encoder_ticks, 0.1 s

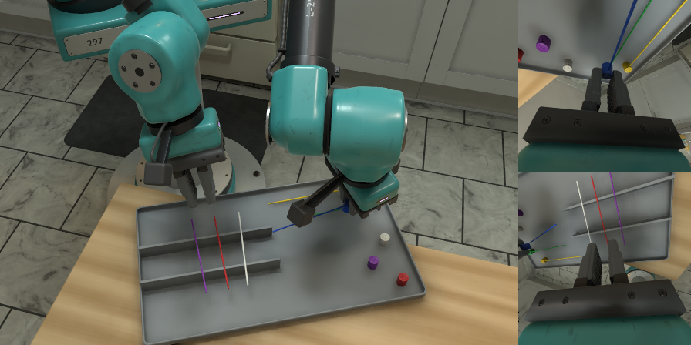R joints -15 46 102 -50 23 70, 714 -82 110, 35 11 -93, -20 -96 -19, 14. L joints -13 66 60 -28 75 123, 767 130 66, -18 18 -97, -98 -12 16, 13. Camera 1149 -158 659, -61 22 -76, 34 94 0
1872,2567,3211,1481,2312,2847,14,1897,2795,2733,1734,2898,3452,13

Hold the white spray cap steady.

1882,2557,3257,1329,2338,2972,14,1894,2779,2803,1644,2820,3450,0
